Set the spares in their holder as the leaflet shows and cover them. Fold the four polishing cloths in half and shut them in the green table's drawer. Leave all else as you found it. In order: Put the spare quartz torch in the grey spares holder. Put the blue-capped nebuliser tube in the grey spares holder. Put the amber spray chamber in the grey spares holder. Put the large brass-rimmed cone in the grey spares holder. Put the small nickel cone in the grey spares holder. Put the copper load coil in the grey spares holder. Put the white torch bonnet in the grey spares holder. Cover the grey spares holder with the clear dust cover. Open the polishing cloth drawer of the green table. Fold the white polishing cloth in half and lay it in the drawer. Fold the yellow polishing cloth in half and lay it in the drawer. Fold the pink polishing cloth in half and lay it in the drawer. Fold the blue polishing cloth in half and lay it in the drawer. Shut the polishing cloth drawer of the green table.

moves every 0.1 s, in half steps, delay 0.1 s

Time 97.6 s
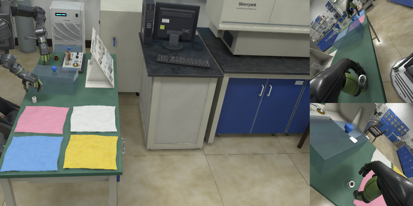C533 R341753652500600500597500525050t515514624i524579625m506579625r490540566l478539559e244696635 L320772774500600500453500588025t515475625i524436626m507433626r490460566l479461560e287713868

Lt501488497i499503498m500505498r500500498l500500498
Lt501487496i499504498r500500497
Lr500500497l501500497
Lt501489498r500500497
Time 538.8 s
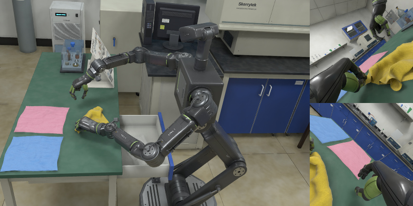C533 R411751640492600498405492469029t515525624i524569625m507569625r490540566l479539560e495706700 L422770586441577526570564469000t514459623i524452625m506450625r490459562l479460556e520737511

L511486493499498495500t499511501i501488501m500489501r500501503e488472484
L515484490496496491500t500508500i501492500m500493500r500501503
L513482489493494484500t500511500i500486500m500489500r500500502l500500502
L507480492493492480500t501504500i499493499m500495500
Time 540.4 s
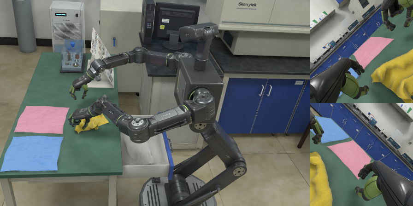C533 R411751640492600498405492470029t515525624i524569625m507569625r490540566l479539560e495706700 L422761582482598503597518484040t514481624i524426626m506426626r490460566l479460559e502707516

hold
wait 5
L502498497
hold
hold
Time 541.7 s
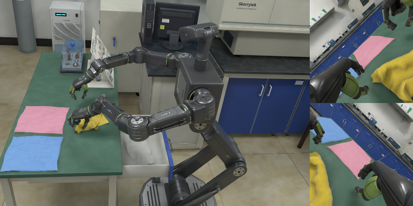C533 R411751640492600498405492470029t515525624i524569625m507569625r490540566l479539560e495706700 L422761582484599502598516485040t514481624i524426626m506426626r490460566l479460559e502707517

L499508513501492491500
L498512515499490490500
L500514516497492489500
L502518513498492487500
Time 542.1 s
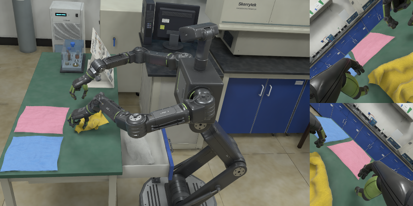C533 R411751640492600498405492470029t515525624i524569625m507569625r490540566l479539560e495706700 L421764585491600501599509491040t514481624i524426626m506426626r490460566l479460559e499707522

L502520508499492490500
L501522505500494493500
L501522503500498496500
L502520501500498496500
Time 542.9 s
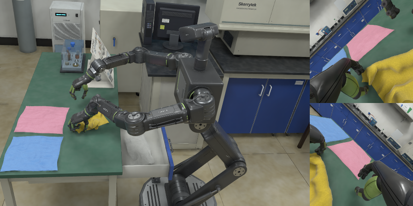C533 R411751640492600498405492469029t515525624i524569625m507569625r490540566l479539560e495706700 L421772587500600500600500497040t514481624i524426626m506426626r490460566l479460559e498711531

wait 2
Lt501494500i500507500m500505500
hold
Li500507500m500505500
Lt500496500i500507500m500506500
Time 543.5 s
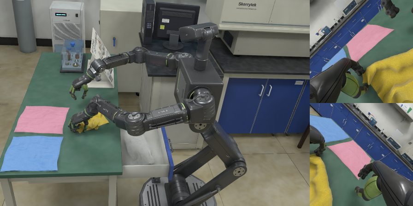C533 R411751640492600498405492469029t515525624i524569625m507569625r490540566l479539560e495706700 L421773588500600500600500497031t515477624i524431626m506430626r490460566l479460559e498711531

Lt500496500i500507500m500505500
Lt500496500i500507499m500506500
Lt500496500i500507499m500506500
Lt500496500i500506500m500506500
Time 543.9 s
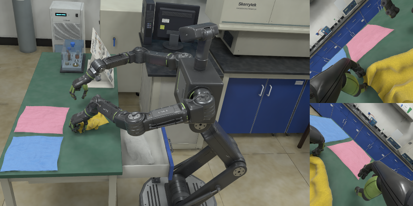C533 R411751640492600498405492469029t515525624i524569625m507569625r490540566l479539560e495706700 L421773587500600500600500497019t515472624i524440626m506436626r490460566l479460559e498711531

Lt500496500i500505500m500506500
Lt500495500i500506500m500506500
Lt500495500i500506500m500506500
Lt500495500i500506499m500506500
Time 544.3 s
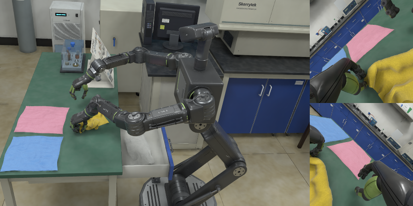C533 R411751640492600498405492469029t515525624i524569625m507569625r490540566l479539560e495706700 L421773587500600500600500497007t515467624i524447626m506444626r490460566l479460559e498711531

Lt499495500i500505498m500506499
Lt500495500m500506500
Lt500493500m500504500
hold
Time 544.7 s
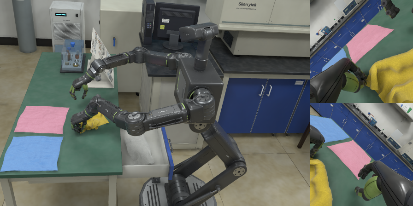C533 R411751640492600498405492470029t515525624i524569625m507569625r490540566l479539560e495706700 L421773587500600500600500497000t514464625i524453625m506451626r490460566l479460559e498711531

Lt502485495i498505498m499505497r500500499l500500499
Lt504475490i496509496m499511494r500500497l500500497
Lt505467484i494513494m498514491
Lt506468485r500500497l501499497
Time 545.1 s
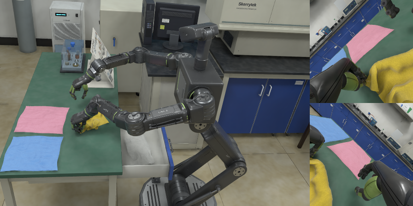C533 R411751640492600498405492470029t515525624i524569625m507569625r490540566l479539560e495706700 L421773587500600500600500497000t513462625i524453624m505454625r490460565l478460558e498711531

Lr500500497
Li494511495r500500497l501499498
Lr500500497l500500498
L501498498i494512494r500500497l500500498
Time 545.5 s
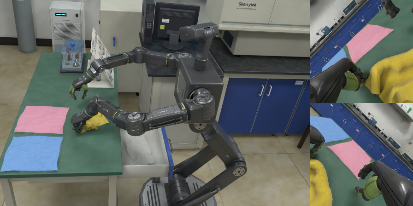C533 R411751640492600498405492469029t515525624i524569625m507569625r490540566l479539560e495706700 L421773587500600500600500497000t513460624i525454624m507454625r490460561l479459555e498711531

Li496514493l500500498
Lr500499498l500499498
hold
Li494513494l500499499
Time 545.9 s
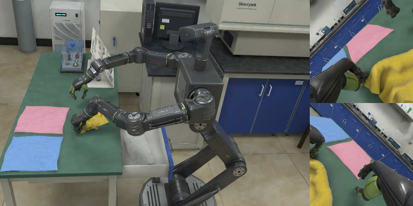C533 R411751640492600498405492469029t515525624i524569625m507569625r490540566l479539560e495706700 L421773587500600500600500497000t514459624i525453625m507453625r490459558l479459552e498711531

Lr499499499
L501498498l500500499
Li496514493r500499499
L501498498r500498499
hold
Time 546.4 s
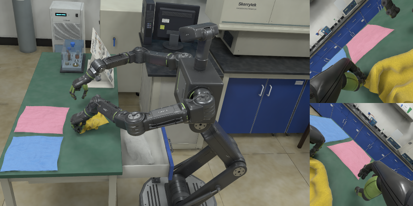C533 R411751640492600498405492470029t515525624i524569625m507569625r490540566l479539560e495706700 L421773587500600500600500497000t512459624i522453625m507453626r490458556l478458551e498711531

hold
Li494513494
hold
hold
hold
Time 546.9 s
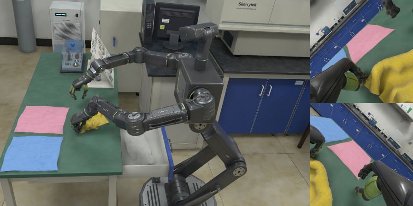C533 R411751640492600498405492469029t515525624i524569625m507569625r490540566l479539560e495706700 L421773587500600500600500497000t513459624i525454624m507453625r490457556l478458551e498711531

R506496497 L503496495
R510496494500498500500 L505492491
R517498494499498502500 L506488485
R522498494499496502500 L507486481
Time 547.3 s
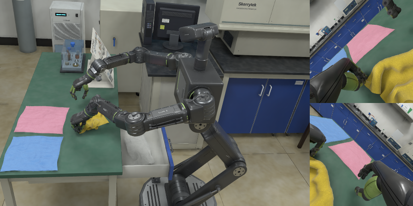C533 R412751639492600497405492469029t515525624i524569625m507569625r490540566l479539560e495706700 L421772586500600500600500497000t514459624i526454624m507453626r490457556l478458551e498711530

R524496491501494503500 L509484477
R527496490500494504500 L511484474
R529496487498494503500 L513488473
R529496487499494502500 L514492471
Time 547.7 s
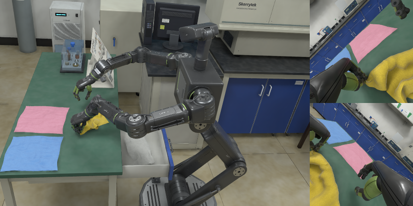C533 R417751638490599497407489465029t515525624i524569625m507569625r490540566l479539560e498707703 L423769581500600500600500497000t514459624i526454624m507453626r490457556l478458551e499710525

R528498488499494502500 L514496471503502499500e506492474
R528498488499492502500 L516496472e511494469
R527496486498490503500 L518496473500502500500e512498472
R527498486498492503500 L520498474
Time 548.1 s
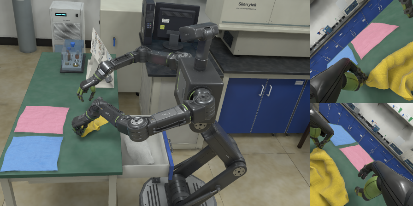C533 R423750635488599495409487460029t515525624i524569625m507569625r490540566l479539560e500707706 L426769576500600501600500496000t514459624i526454624m507453626r490457556l478458551e501708518

R527498486499492502500 L520498474500504500500
R525498485499490502500 L521498475500506500500
R525496485498490503500 L521496475
R525496485498490503500 L521496475500504500500
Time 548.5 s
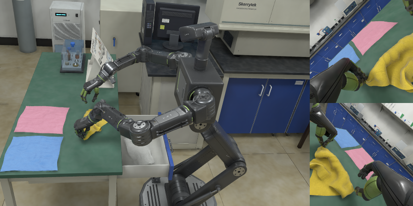C533 R428750632486599493412485454029t515525624i524569625m507569625r490540566l479539560e502707708 L430769571500600500600500493000t514459624i526454624m507453626r490457556l478458551e504708512

R524496482498488503500 L521498475
R524498482498488503500t500499500i500501500m500501500 L521498475500504500500
R524502482498488503500 L521498475
R523504481496488502500i500501500 L521498475500502500500
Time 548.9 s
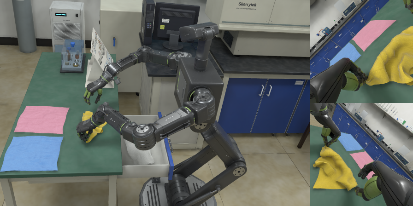C533 R433750629484598491417482447030t515524624i524569625m507570625r490540566l479539560e503708709 L434769565500600500599500490000t514459624i526454624m507453626r490457556l478458551e508708505

R520504482496488502500 L521498475500502500500
R520506482499486502500t500499500i500501500 L521498475500504500500
R520508482499486502500 L523500476e517492475
R519508479496486502500i500501500m500501500 L522500478501502498500
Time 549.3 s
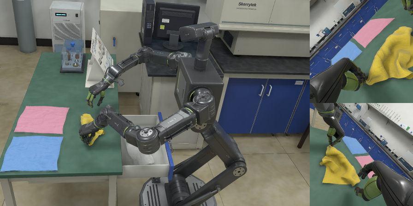C533 R437752624484598487423480439031t515524624i524570625m507570625r490540566l479539560e504709710 L438769560500600500599500488000t514459624i526454624m507453626r490457556l478458551e512708500

R518510481496486502500 L522498478500502500500
R517510482498486503500t501499500 L522498478500502500500
R516510481498486503500 L523500476500502500500
R516512481496486502500t500499500i500501500m500501500 L522500478500502500500
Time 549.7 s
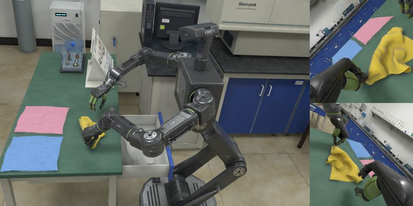C533 R441755620483597484431477432033t515523624i524571625m507571625r490540566l479539560e505710710 L443769555500600500599500487000t514459624i526454624m507453626r490457556l478458551e516707494

R513512482497486501500 L521500480500502500500
R512508484499488502500 L519500483500502500500
R509504489499492502500 L514500487500502500500
R508504491499494502500 L510500492
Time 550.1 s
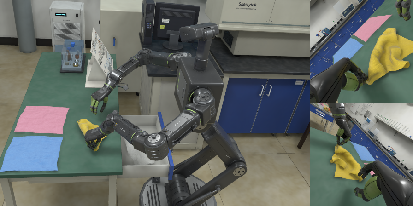C533 R443757616484597481438475426034t515522624i524572625m507572625r490540566l479539560e504712709 L447769551500600500599500485000t514459624i526454624m507453626r490457556l478458551e520707490

hold
L503498499
hold
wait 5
R505498496e495494497
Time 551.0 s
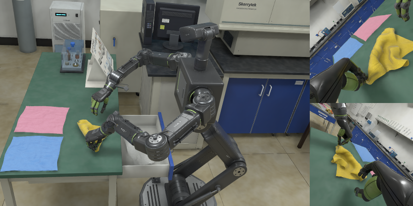C533 R443758616484597480439474425034t515522624i524572625m507572625r490540566l479539560e504712709 L448769551500600500599500485000t514459624i526454624m507453626r490457556l478458551e521707489

R507498488
R510496478497500501500
R512496472496502502500i500499500
R514498469
